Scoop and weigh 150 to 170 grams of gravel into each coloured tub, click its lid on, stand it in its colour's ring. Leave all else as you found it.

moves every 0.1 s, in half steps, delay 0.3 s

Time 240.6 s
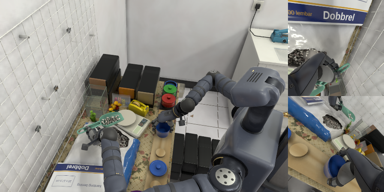C542 R532751457500600500402500519075t515502624i524594626m506591625r490540566l479539560e606707518 L437726435439510579496401509000t515462624i521447625m504449626r489452620l472453609e488689327

Rt500502500i500494499m500497500r500500499
Rt500506501i500494500m500494500r500500497l500500498
Rt500510501i499495501l500500497
Rr500500497
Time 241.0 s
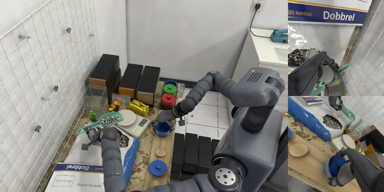C542 R532750457500600500402500519072t515504624i524592625m506590625r490540566l479539559e606707518 L437726435439510579496401509000t515462624i521447625m504449626r489452620l472453609e488689327

Rt500511500i500494500m500491499r500500497l501501498
Rr500500497l501501498
Ri500495500r500500497l501501498 Ll501501499
Rr500500497l500500498
R500498500
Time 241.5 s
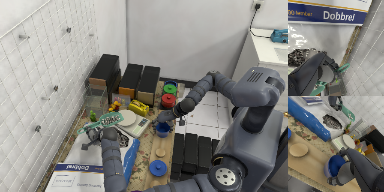C542 R532750457500600500402500519068t515506625i524588626m506590625r490540561l479540556e606706518 L437726435439510579496401509000t515462624i521447625m504449626r489452620l472453609e488689327

R500490500r500501498l500500498
R499478502
R497458501e490470505
R493444503r499501499l500501499
R480436509
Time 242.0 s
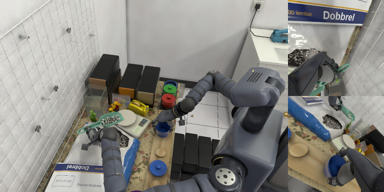C542 R532750458500600500402500519068t515506625i524588626m506589625r491540558l479540553e606706518 L437726435439510579496401509000t515462624i521447625m504449626r489452620l473453608e488689327

R462438519
R440452533501496498500r500501499
R422468543500494500500
R406484545500494500500
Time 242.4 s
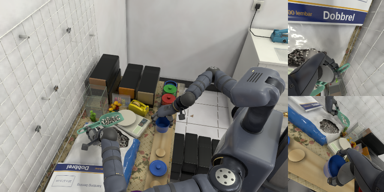C542 R530739458499600500402499519068t515506625i524588626m506589625r490541557l478541551e604700519 L437726435439510579496401509000t515462624i521447625m504449626r489452620l473453608e488689327

R400496544500496500500
R397502542499496502500e451492481
R395504541501494503500e446494476
R399508538e447502472
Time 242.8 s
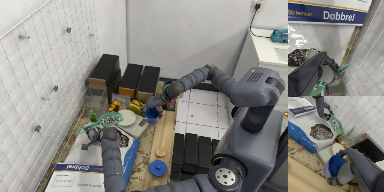C542 R514731467500600500401500515068t515506625i524588626m506589625r490542556l478541551e597696517 L437726435439510579496401509000t515462624i521447625m504449626r489452620l473453608e488689327

R406514534501496503500e446504469
R428526526
R449534518
R469536509
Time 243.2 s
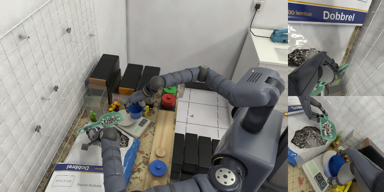C542 R489732476500600499401501511068t515506625i524588626m506589625r490542556l478541551e583695510 L437726435439510579496401509000t515462624i521447625m504449626r489452620l473453608e488689327

R485534505
R494524501
R500514500500500500500
R501506498
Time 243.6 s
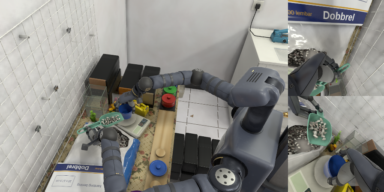C542 R480738479500600499401500510068t515506625i524588626m506589625r490542556l478541551e579698507 L437726435439510579496401509000t515462624i521447625m504449626r489452620l473453608e488689327

hold
hold
Rt500505500i500498500m500496500
Rt501500500i500499500m500499500
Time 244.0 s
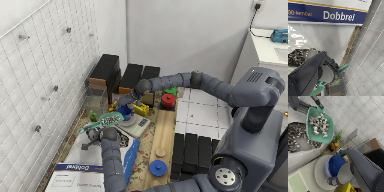C542 R479742479500600499401500510068t515506625i524588626m506589625r490542556l478541551e578699506 L437726435439510579496401509000t515462624i521447625m504449626r489452620l473453608e488689327

Rt500499500i500502500m500502500
Rt500498500i500503500m500503500
Rt500497500i500504500m500504500
Rt500492500i500508500m500508500r500499502l500499502
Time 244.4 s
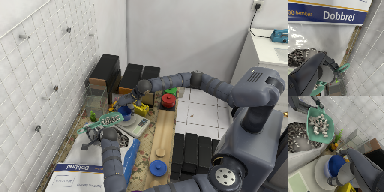C542 R479742479500600499401500510070t516504625i524589626m506590625r490542556l478541551e578699506 L437726435439510579496401509000t515462624i521447625m504449626r489452620l473453608e488689327

R500500500t500490500m500509500r500497503l500499504
Ri500507500r500499506l500499503 Lm500507497r500506496l500501500
R500500500r500499504l501499505
Rr500500503
